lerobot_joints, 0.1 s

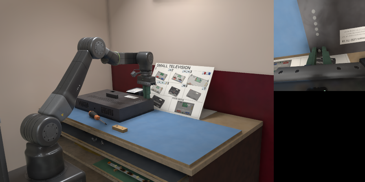R joints -10 54 42 0 85 -165, 732 54 99, 0 0 -100, 8 100 -1, 15. Torso joints 313. Base. Camera -351 -972 482, 68 70 -23, 71 -71 -4
{"j1.pos": -10.2, "j2.pos": 53.6, "j3.pos": 42.0, "j4.pos": -0.2, "j5.pos": 84.5, "j6.pos": -165.4, "grip.pos": 14, "t1.pos": 312.6, "forward.pos": 0.0, "left.pos": 0.0, "turn_left.pos": 0.0}

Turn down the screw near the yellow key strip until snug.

{"j1.pos": -10.2, "j2.pos": 53.3, "j3.pos": 42.6, "j4.pos": -0.4, "j5.pos": 83.8, "j6.pos": -167.6, "grip.pos": 7, "t1.pos": 312.6, "forward.pos": 0.0, "left.pos": 0.0, "turn_left.pos": 0.0}
